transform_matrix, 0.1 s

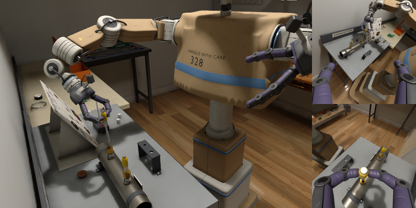R 487 -154 260, -25 68 -69, 94 34 0, 12, tips 0 -16 129, 0 13 130. L 348 272 455, 21 -80 -56, -81 -46 36, 126, tips 0 75 146, 0 -74 147. Base. Camera 858 495 660, -61 -65 -44, -71 70 -6
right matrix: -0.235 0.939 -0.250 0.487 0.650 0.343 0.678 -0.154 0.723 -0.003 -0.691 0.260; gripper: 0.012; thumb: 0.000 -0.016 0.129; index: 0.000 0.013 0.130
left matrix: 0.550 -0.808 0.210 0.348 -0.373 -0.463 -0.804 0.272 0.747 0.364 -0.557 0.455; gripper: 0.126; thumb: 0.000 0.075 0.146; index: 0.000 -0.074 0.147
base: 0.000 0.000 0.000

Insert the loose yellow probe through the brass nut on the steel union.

right matrix: -0.238 0.939 -0.248 0.487 0.651 0.343 0.677 -0.153 0.721 0.000 -0.693 0.258; gripper: 0.000; thumb: 0.000 -0.009 0.126; index: 0.000 0.004 0.125
left matrix: 0.550 -0.808 0.211 0.348 -0.374 -0.464 -0.803 0.273 0.747 0.363 -0.557 0.455
